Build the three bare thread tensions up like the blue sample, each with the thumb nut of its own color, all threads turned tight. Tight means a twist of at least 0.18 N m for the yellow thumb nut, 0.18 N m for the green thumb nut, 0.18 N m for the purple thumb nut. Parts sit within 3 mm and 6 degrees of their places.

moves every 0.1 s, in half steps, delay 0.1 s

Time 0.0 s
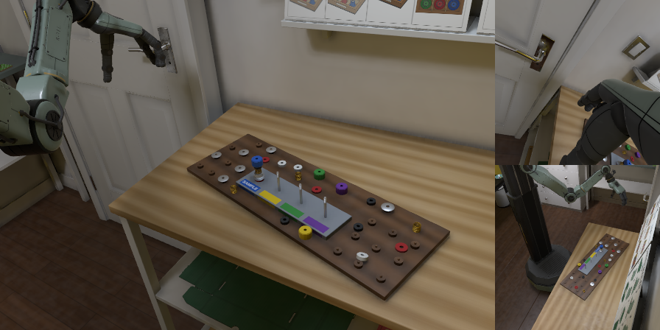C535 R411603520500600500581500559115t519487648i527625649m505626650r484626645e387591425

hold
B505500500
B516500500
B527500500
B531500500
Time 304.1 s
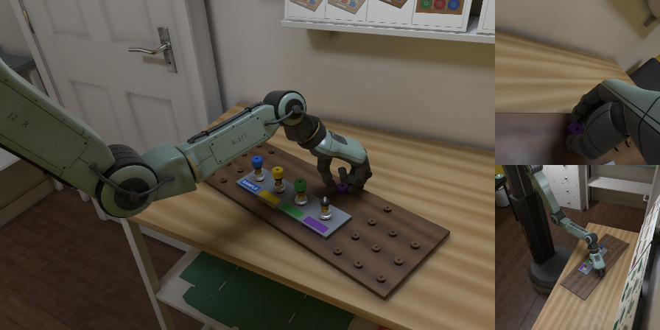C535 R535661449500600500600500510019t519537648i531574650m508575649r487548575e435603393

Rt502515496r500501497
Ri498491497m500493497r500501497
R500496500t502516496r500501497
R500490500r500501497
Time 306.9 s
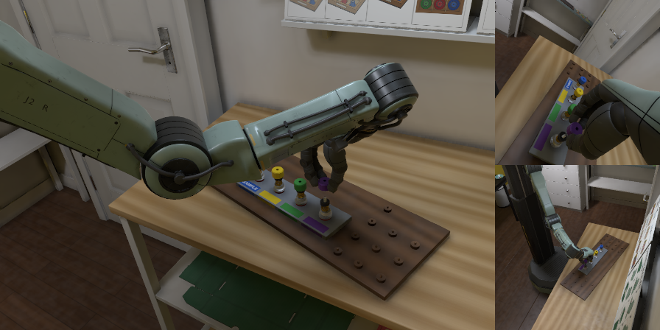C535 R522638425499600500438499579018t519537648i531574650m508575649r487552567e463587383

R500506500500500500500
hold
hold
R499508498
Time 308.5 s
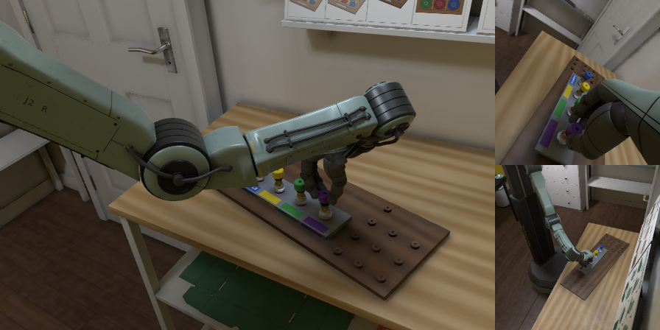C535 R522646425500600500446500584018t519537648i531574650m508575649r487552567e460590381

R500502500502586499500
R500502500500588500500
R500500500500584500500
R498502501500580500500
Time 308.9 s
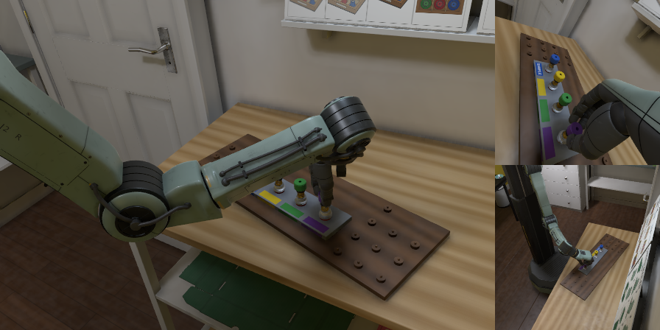C535 R522646425500600500508500600018t519537648i531574650m508575649r487552567e443603376

R500502500499576498500
R500500500499572498500
R500500500499570498500
R500502500499568498500
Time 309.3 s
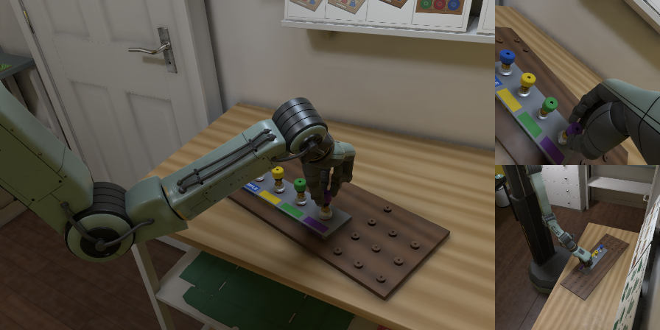C535 R522646425499600500561501579018t519537648i531574650m508575649r487552567e428609375

R500500500499566498500
R500500500500562500500
R500502500500562500500
R500502500499564498500
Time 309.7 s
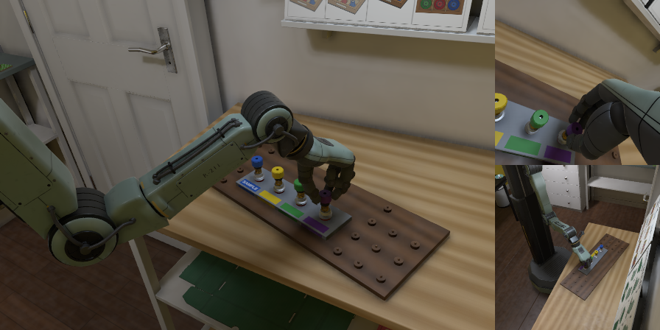C535 R522646425499600500594500535018t519537648i531574650m508575649r487552567e419612377

R502500499499566498500
R502500499500566500500
R502502499498568501500
R502500499498570501500
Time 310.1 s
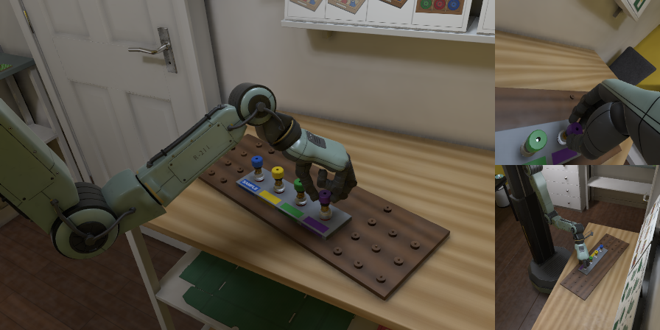C535 R522646425500600501599500486018t519537648i531574650m508575649r487552567e421610383

R502500499498572501500
R502502499498576501500
R502502499498580501500
R502500499500582500500
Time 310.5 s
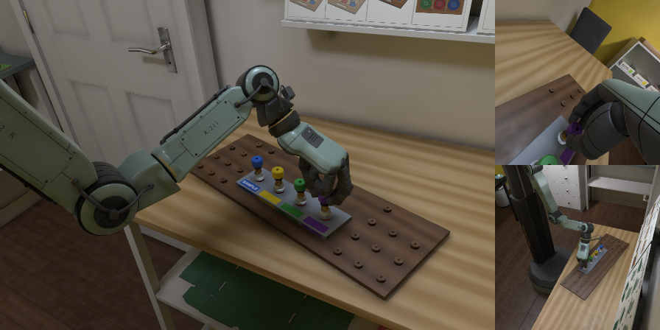C535 R522646425500600500581500441018t519537648i531574650m508575649r487552567e427607390

R502500499500584500500
R501500497498580501500
R501500497499550503500
R499500498501518502500
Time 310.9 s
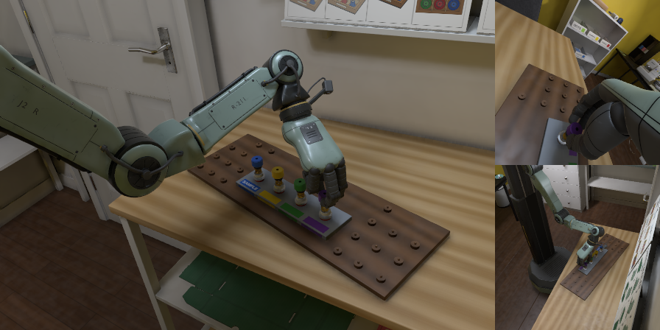C535 R522646425501600499531499405018t519537648i531574650m508575649r487552567e440597401

R499500498
hold
Rt502515496i499492497m500494498
Rt501506499i500497499m500498499
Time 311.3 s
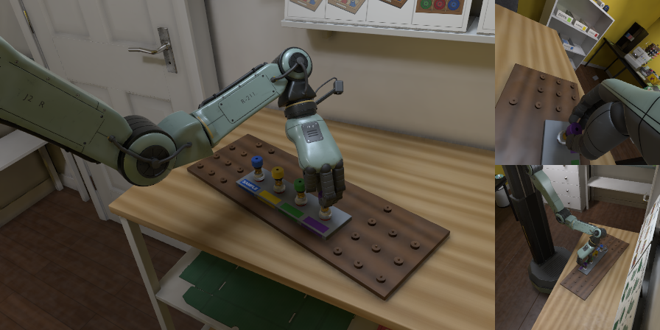C535 R523646425500600500523499403018t519536648i531573650m508574649r487552567e443595403

Rt500499500i500501500m500501500
hold
R500502500501496502500i499501500m500501500
Rt500500499i499501500m500501500
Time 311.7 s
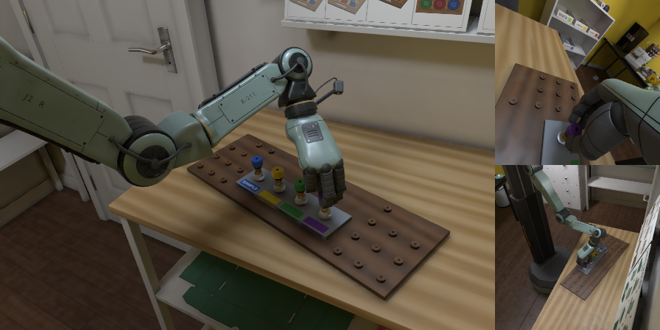C535 R522646425500600500523500403022t519534649i531575650m508576649r487552567e443595402

R500500500500492500500t500498500i500503500m500503500
R500500500502466499500t500497500i500504500m500504500
R497500499502436499500t500497500i500503500m500503500
R496500498500422500500t500499500i500503500m500501500r500498504
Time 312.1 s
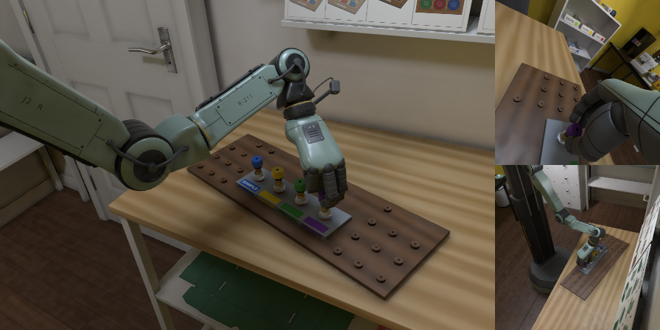C535 R523646425500600500535500406026t520532649i531578650m508579649r487552567e440598400

R497498499499418498500r500499506
R500500500501418497500t500501500i500501500r500499506
R500500500502420499500r500499506
R500500500502424499500r500498505
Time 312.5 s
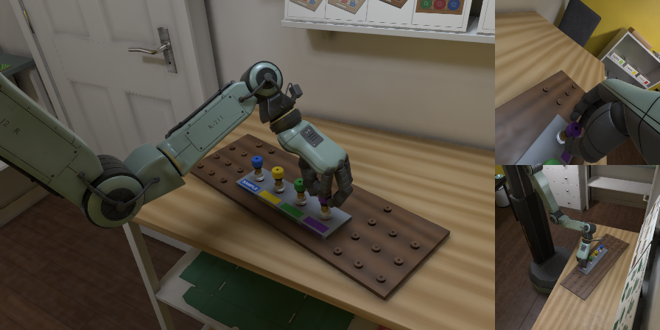C535 R522646425500600500582500443030t519531649i531581650m508580649r487551573e427607390

R500500500502428499500m500501500r500498504
R500500500502432499500r500499503
R502500499502434499500
R502500499502434499500
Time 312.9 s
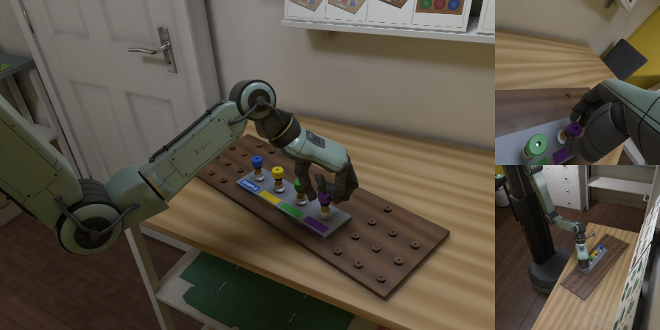C535 R522646425500600499600500495029t520532648i531581650m508580649r487548579e420611381

R500498500502434499500
R500500500503436501500
R502500499503436501500
R502500499501434502500
